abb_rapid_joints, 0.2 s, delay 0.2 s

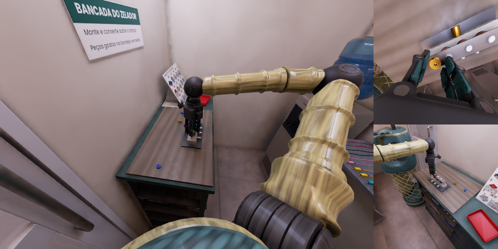R joints 153 70 35 131 -72 -83 44, 520 -355 117, 0 0 -100, 11 -99 0, 37. Torso joints 563. Head -34 38. Camera 122 -50 544, 65 -44 -62, -56 -83 0
MoveAbsJ [152.9,69.6,35.1,131.0,-72.2,-82.8,44.3], vmax, fine, tool0;
g_MoveTo 36.9;
Set_torso [563.1];
Set_head [-34.1,37.9];

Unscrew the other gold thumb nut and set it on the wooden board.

MoveAbsJ [155.8,68.0,31.5,130.9,-71.2,-80.8,92.6], vmax, fine, tool0;
Set_torso [562.1];
Set_head [-34.0,37.9];
